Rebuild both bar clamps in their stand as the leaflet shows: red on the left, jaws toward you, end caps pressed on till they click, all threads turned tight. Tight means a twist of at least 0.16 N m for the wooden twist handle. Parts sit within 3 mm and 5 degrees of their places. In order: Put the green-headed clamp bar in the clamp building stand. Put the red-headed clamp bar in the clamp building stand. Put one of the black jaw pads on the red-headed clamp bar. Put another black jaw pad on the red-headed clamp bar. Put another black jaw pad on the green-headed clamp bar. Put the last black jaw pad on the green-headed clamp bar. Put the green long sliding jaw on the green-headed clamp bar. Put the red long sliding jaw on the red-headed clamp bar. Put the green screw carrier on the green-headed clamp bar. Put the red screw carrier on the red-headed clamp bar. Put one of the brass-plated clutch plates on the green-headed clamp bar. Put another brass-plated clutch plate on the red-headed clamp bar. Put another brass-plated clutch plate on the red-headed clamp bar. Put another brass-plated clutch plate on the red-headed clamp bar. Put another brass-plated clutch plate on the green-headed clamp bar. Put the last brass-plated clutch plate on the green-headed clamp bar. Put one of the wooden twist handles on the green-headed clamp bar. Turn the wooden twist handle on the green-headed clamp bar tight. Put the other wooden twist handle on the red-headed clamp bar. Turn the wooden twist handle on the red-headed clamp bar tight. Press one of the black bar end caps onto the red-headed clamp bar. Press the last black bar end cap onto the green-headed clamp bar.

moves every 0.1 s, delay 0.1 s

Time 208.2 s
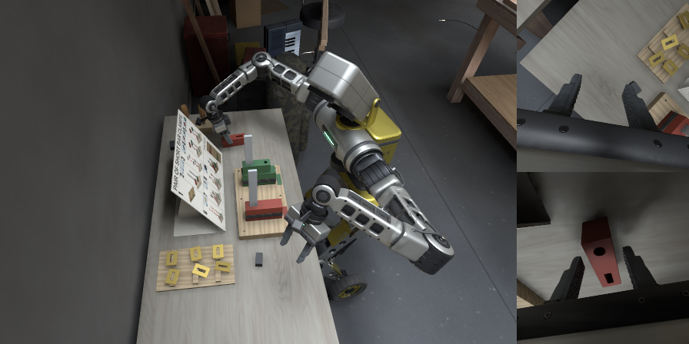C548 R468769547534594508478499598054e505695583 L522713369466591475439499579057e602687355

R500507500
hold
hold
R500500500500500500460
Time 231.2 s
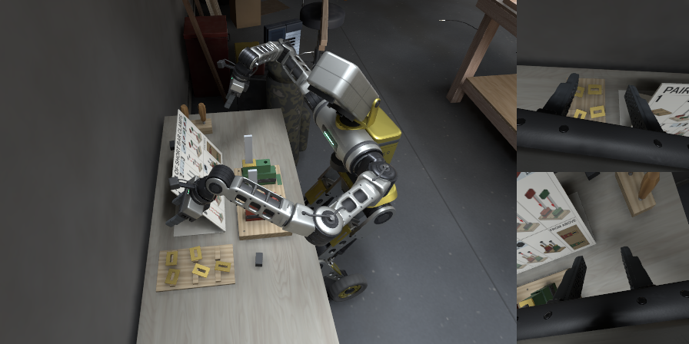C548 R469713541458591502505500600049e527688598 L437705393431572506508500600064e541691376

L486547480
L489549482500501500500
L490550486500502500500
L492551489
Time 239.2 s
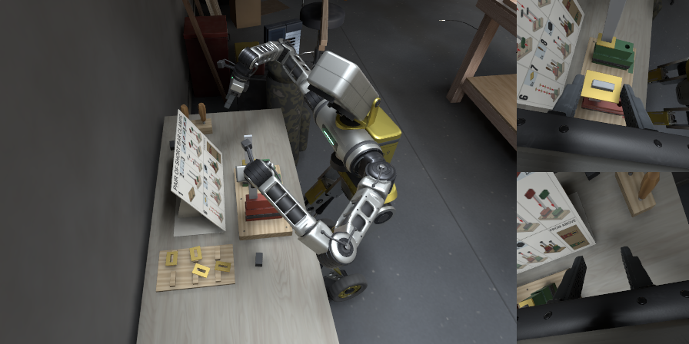C548 R469713541458591502505500600049e527687598 L495709440492572569599500512051e551705366

L500548500500500499500
L501548500
L501541500
L500531500
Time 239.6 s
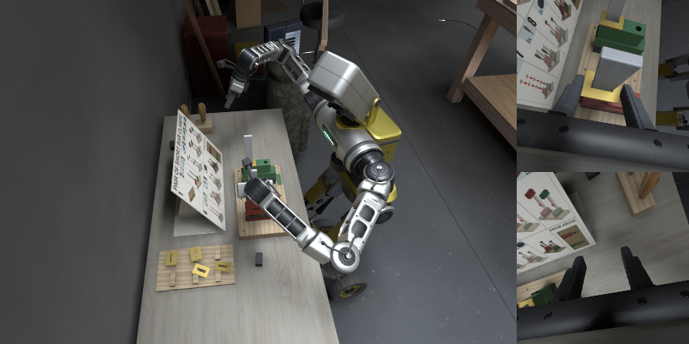C548 R469713541458591502505500600049e527687598 L495729440492572569599500511051e555714364

L500521500
L500513500
L500506500
hold
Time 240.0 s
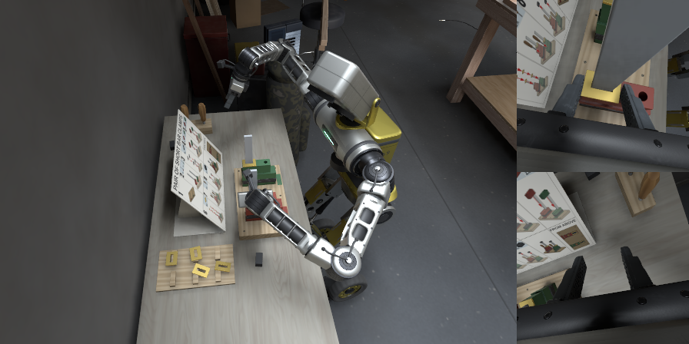C548 R469713541458591502505500600049e527687598 L495739440492572569599500511051e557719364

hold
L500500500500500500513
hold
hold
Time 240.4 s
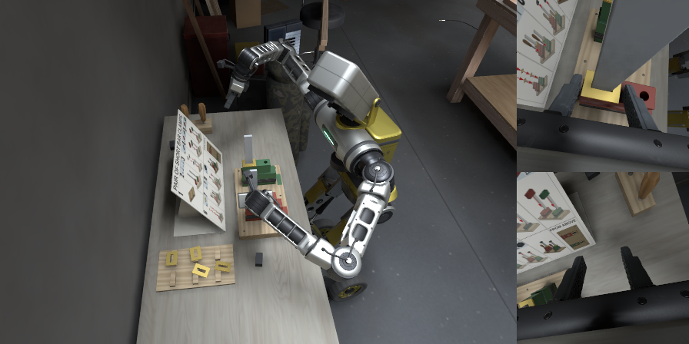C548 R469713541458591502505500600049e527687598 L495740440492572569599500511064e558719364

hold
L500499499
L501492495
L501484490
L503476485500499500500
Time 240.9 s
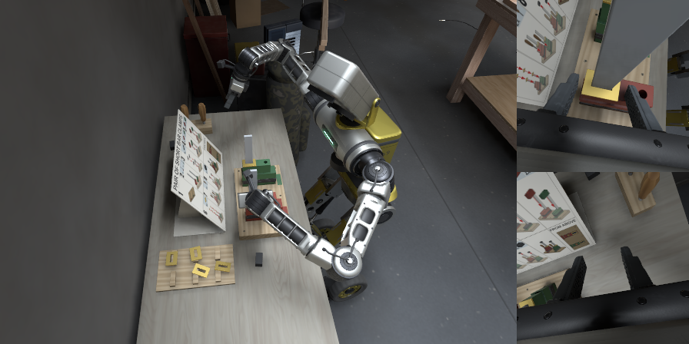C548 R469713541458591502505500600049e527687598 L496737439492572569599500511064e558719363

L504475482500498500500
L498491481500492500500
L487510481500484500500e516498492
L470519480500478500500
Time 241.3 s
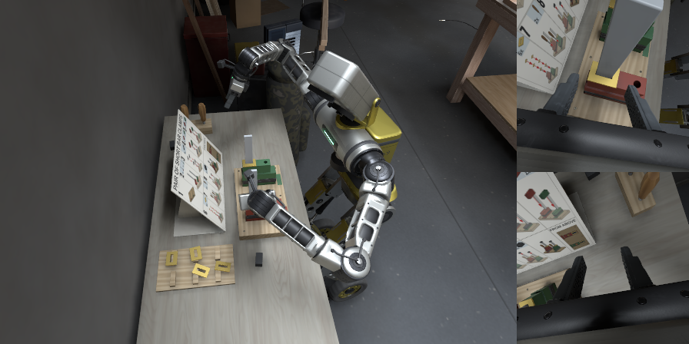C548 R469713541458591502505500600049e527687598 L495731431486572568598500520064e561715361

L455519477500473500500
L448519475500469500500
L447519474500467500500
L448518475500466500500
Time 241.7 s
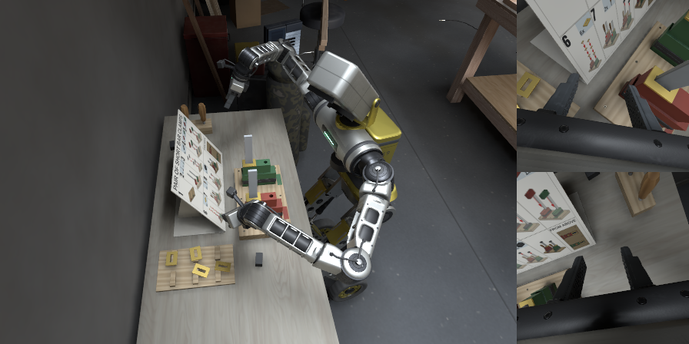C548 R469713541458591502505500600049e527688598 L476740421460572557581500558064e563716360

L448518475500465500500
L448518475500465501500
L448519475500466501500
L449519475500467501500
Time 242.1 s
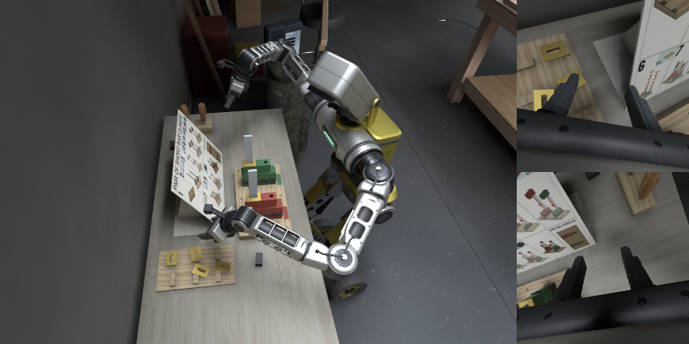C548 R469713541458591502505500600049e527688598 L454748410438572530543499590064e555717365

L450520476499469500500
L453520479499474500500
L458519482499479501500
L468515486500485501500
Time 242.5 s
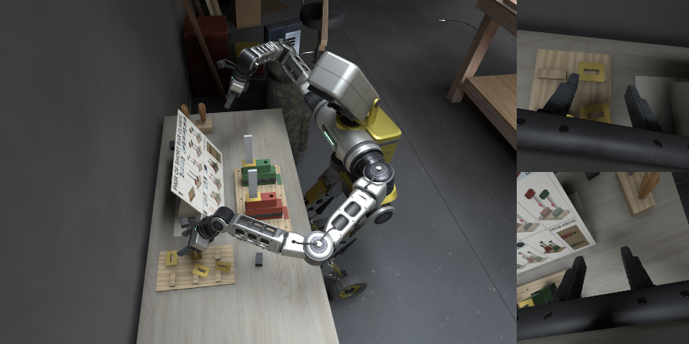C548 R469713541458591502505500600049e527688598 L433756401431572502503500600064e541719376

L478511492500491500500
L489505496
hold
L500500500
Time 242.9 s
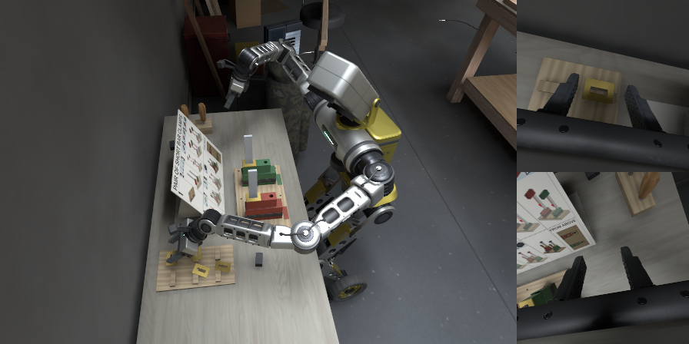C548 R469713541458591502505500600049e527688598 L425760397431572495492499600064e534720386

hold
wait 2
L499507500
L498513500499499500500
L499515500
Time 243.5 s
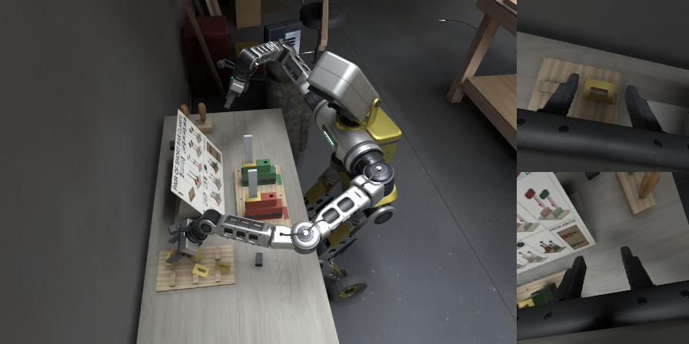C548 R469713541458591502505500600049e527688598 L425761397431572494492500600064e534721386

L500513501
L500512500
L500511500
L500509500
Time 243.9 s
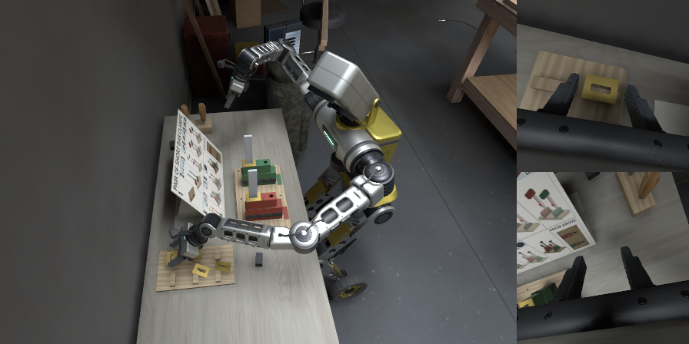C548 R469713541458591502505500600049e527688598 L425767397431572493491500600064e533723388

L500507500
L500504500
hold
hold
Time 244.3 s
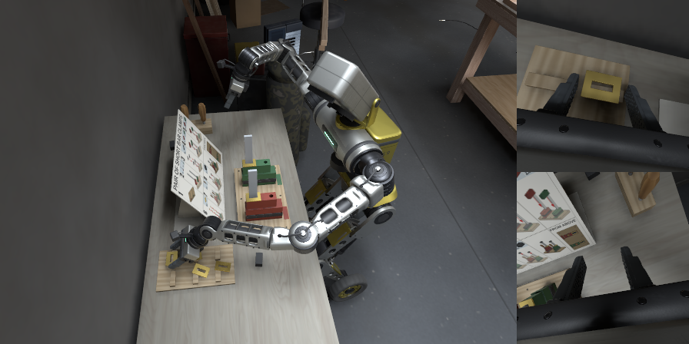C548 R469713541458591502505500600049e527688598 L425770397431572493491500600064e533724388

hold
L500500500500500500460
L500500500500500500460
L500500500500500500460
L500500500500500500490
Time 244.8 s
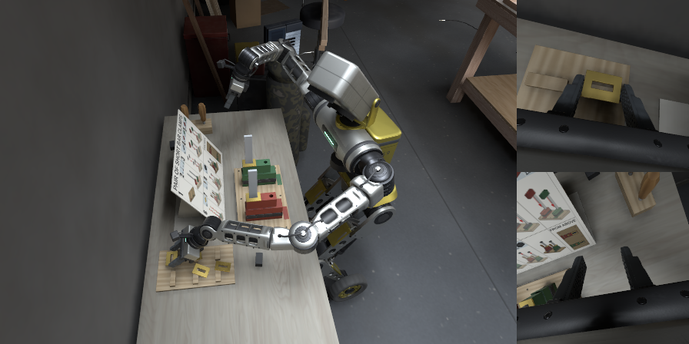C548 R469713541458591502505500600049e527688598 L425770397431572493491501600051e533724388

L500495500500500500490
L500486500500501500490
L502473502500504501500
L506461504500510500500
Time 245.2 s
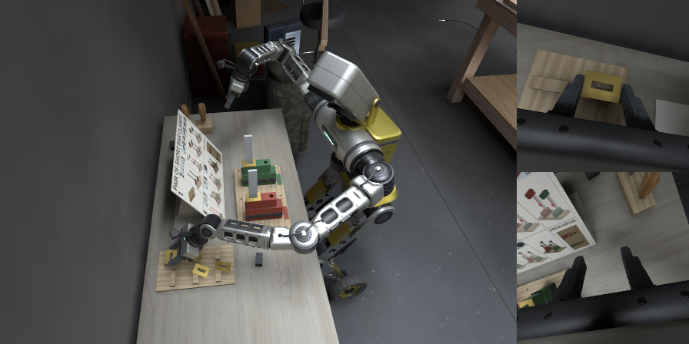C548 R469713541458591502505500600049e527688598 L425766398431572494492501600051e533723388

L512454508500516500500
L519452512500520500500
L525453515501524500500
L530455518501527499500
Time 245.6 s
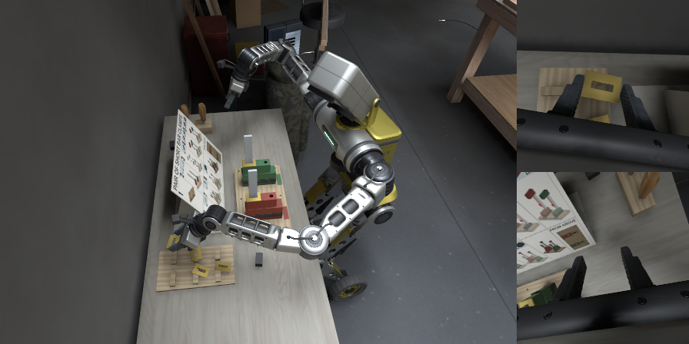C548 R469713541458591502505500600049e527688598 L431747402431572511516501599051e538717379

L534458520500530499500
L537460521500531500500
L540462522501532500500
L543464522501533500500
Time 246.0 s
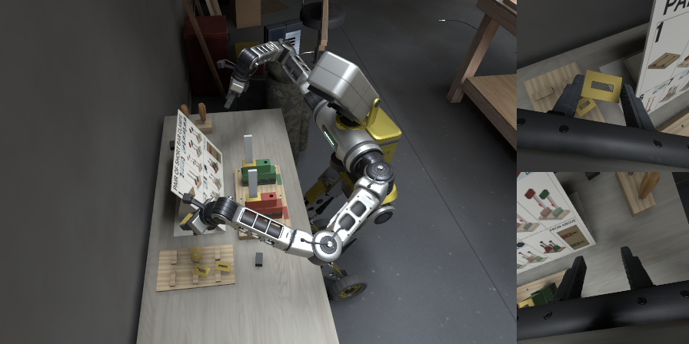C548 R469713541458591502505500600049e527688598 L446729410442572539557501582051e544711372

L545466522500533500500
L546468522500531499500
L546470523500530499500
L547472522500528499500
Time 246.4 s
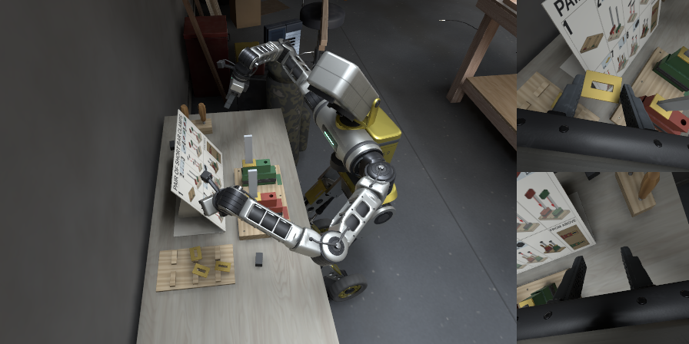C548 R469713541458591502505500600049e527688598 L466714419466572561588500548051e547708369

L547474521500524499500
L546477519500520499500e505492496
L538483516501515499500e505494496
L528490512501510500500
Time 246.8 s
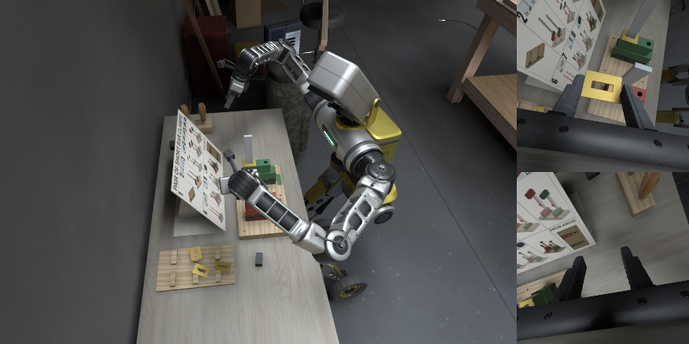C548 R469713541458591502505500600049e527687598 L485704428488572568599500517051e548704368

L516496508500505500500
L507498503500502499500
hold
hold
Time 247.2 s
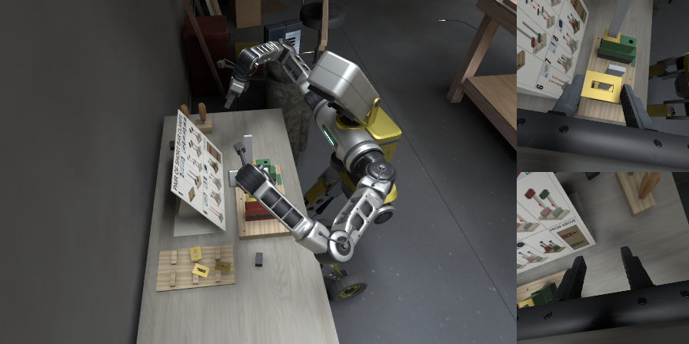C548 R469713541458591502505500600049e527687598 L491702430493572569599500510051e549703367

hold
L502500506
L504500512
L507500519
